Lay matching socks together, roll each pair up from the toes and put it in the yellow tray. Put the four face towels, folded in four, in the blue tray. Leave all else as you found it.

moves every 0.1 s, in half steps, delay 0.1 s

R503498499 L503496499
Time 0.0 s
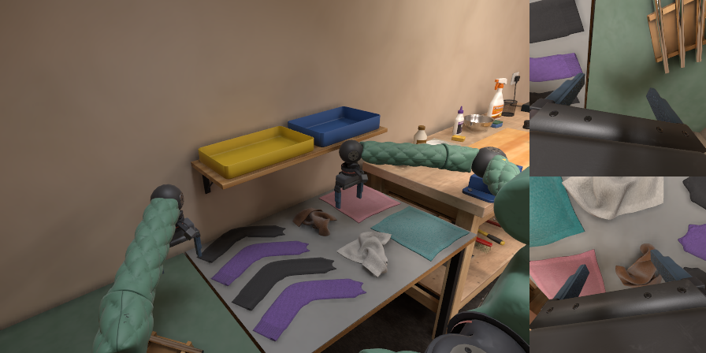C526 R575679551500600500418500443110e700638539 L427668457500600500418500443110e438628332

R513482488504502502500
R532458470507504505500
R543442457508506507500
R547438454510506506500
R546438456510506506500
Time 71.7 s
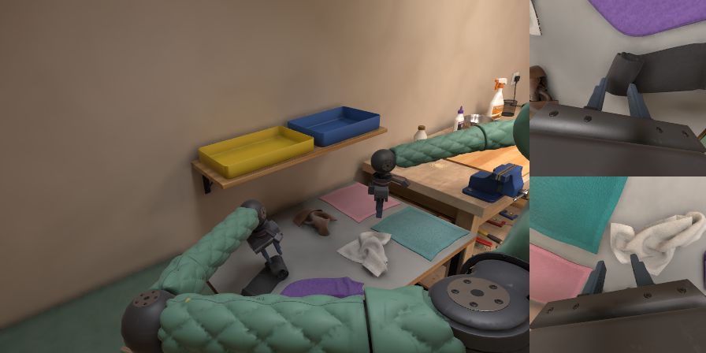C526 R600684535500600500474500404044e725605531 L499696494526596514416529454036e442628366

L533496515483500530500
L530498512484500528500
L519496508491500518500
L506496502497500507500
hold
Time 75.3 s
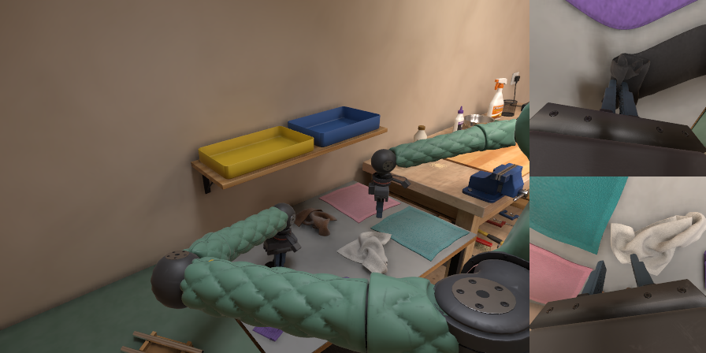C526 R600684535500600500474500404044e725605531 L501711497490599497406490466008e449624390

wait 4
L494502493504494491500
L493494491508488481500e490510472
L492488488510484476500e486514460
L494478489512484477500
L496476490512484477500
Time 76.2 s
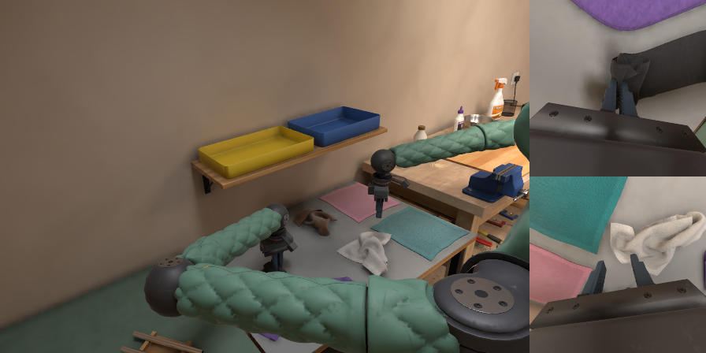C526 R600684535500600500474500404044e725605531 L500710496501600501409501459008e446625384

L495474491512484477500
L492478488514484476500
L489480485516486476500
L483482482515484478500
L483482482515484478500
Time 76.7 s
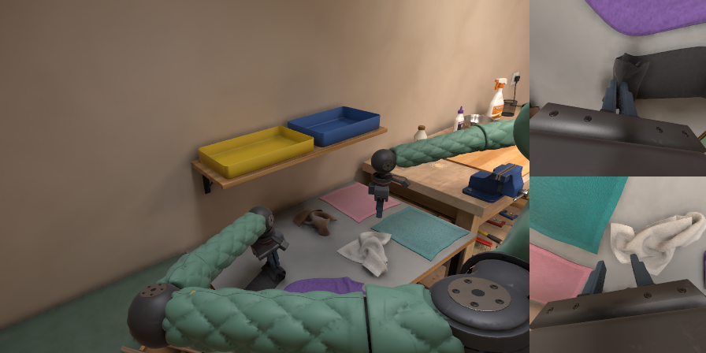C526 R600684535500600500474500404044e725605531 L498704493521597514418525449007e442629369

L486482481516484476500
L486484481516484476500e494514446
L484490481516486481500e496516446
L484496481516486481500e497522443
L483502478516486481500
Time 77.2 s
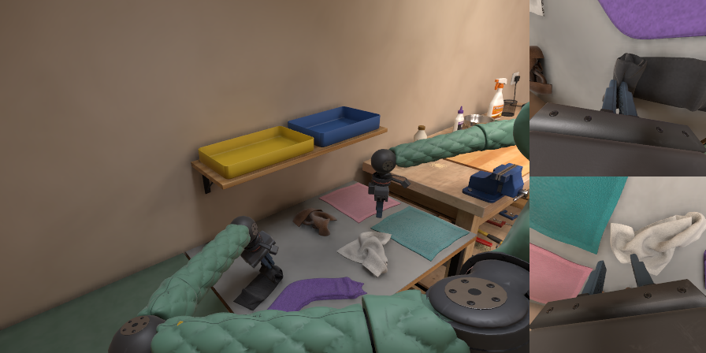C526 R600683535500600500474500404044e725605531 L493701489535588531432547443007e440632352

L482500480518486482500
L482502480518486483500
L482502480518486483500
L485504479517486485500
L485508479516486487500
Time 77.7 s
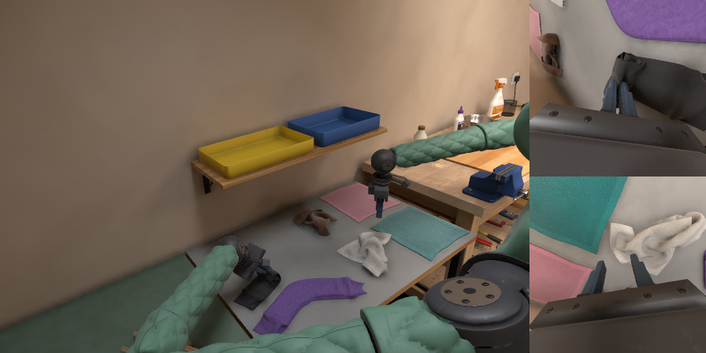C526 R600683535500600500474500404044e725605531 L489702484544576548449565444007e440637335

L486512481516488487500
L486512481516490487500
L485510483513490490500
L487506484509492493500
L490504487507494494500
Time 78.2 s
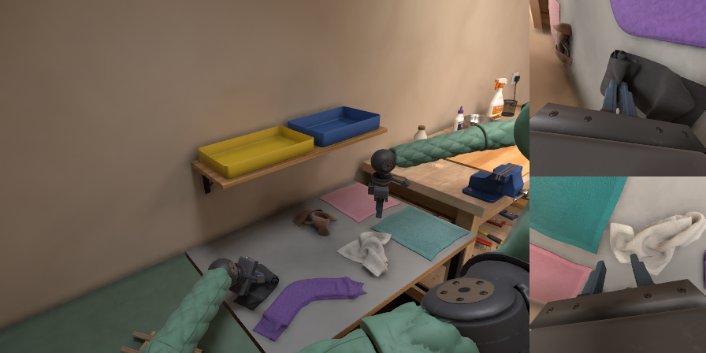C526 R600683535500600500474500404044e725605531 L484705479545563563463577449007e442641323

L493506486506496496500
L495502491505498498500
hold
hold
hold
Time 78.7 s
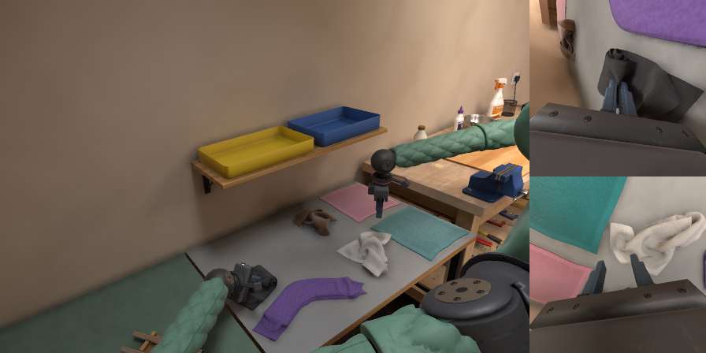C526 R600683535500600500474500404044e725605531 L482706477545559567467581452007e443643318

hold
hold
L503498499
L504498500
hold
hold
L501496498
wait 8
L503496499500500500503
L502494501500500500510
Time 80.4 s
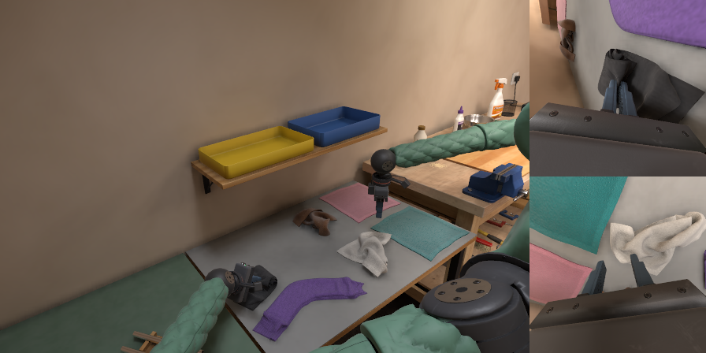C526 R600683535500600500474500404044e725605531 L482706477545559567467581452007e443643318

L502492501
L502492501500500500518
L503492499
L503492499
L499492493
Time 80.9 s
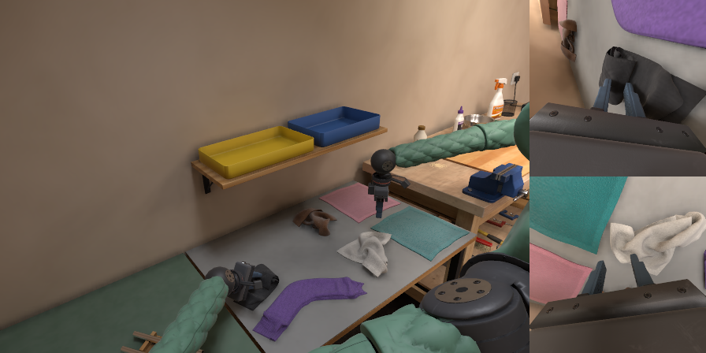C526 R600684535500600500474500404044e725605531 L483705477545559567467581451025e442642318

L493492486497500501500e497492501
L490492483
L492490484497500503504
L494492483
L493490484497500503505
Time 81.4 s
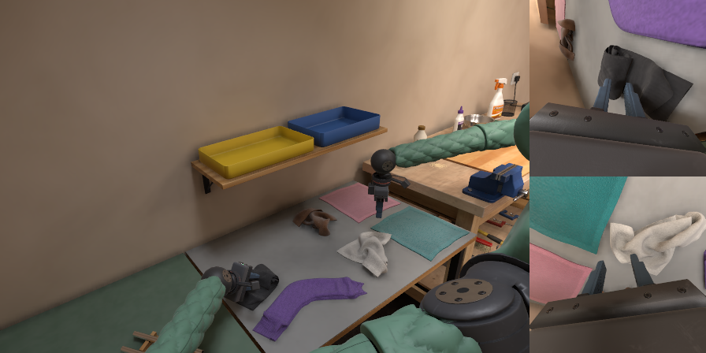C526 R600683535500600500474500404044e725605531 L480703474545561566466579450028e442640316

L499484493488500508500
L504476502479500515500
L506472507474500517500
L506474507474500517503
L506470507474500517500
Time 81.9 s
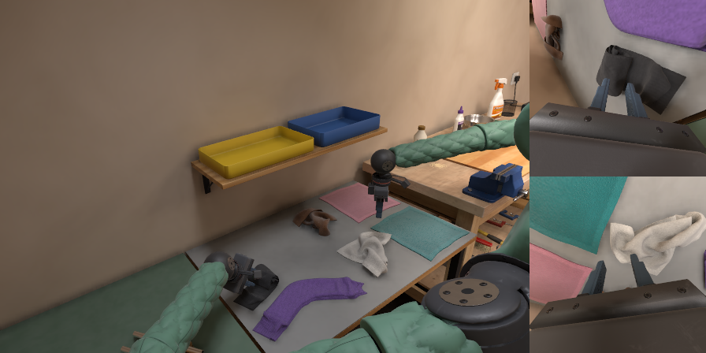C526 R600684535500600500474500404044e725605531 L480699474538574555458567438033e441634319

L507474505473500519500
L514482514473502519500e492478579
L521490524472506521504
L525496528472508521500
L525498528472508521500
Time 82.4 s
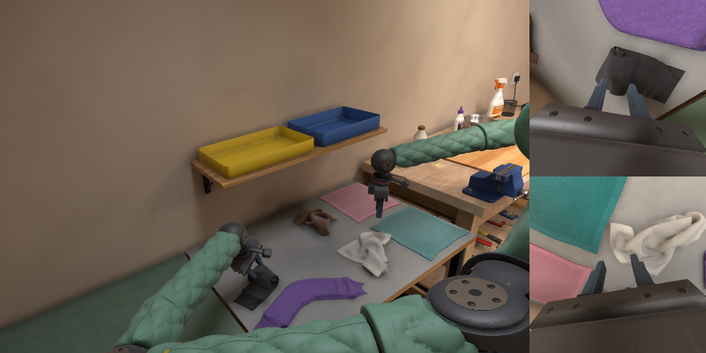C526 R600683535500600500474500404044e725605531 L483695478524591534447541426037e438628335

L524496527472506521500
L524494525472506521504
L524494525474508522500
L523492524474508522500e517480606
L514494514484504513500e514484572
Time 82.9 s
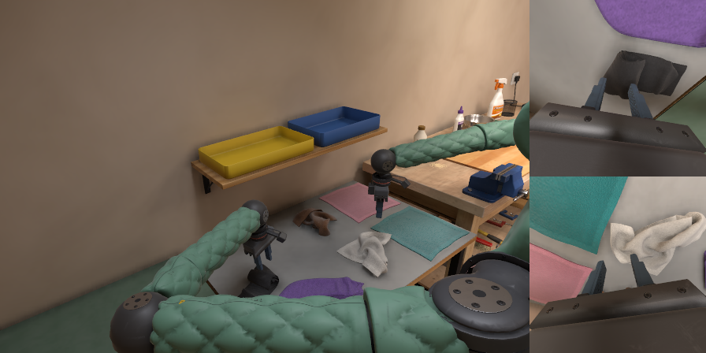C526 R600684535500600500474500404044e725605531 L489695485507599509437512424041e440624360

hold
hold
L500496496500500500500
hold
L503502499499502502500
